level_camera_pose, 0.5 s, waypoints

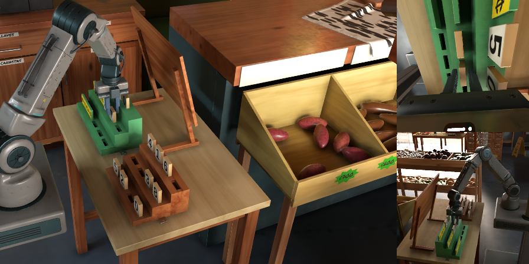R -246 985 1472, 0 100 -1, 89 0 45, 22. Base. Camera 1103, 4 58 81, 100 -7 0
R438746618500600499589500545022 B500500500

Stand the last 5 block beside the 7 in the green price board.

R439737617500600499589500545022
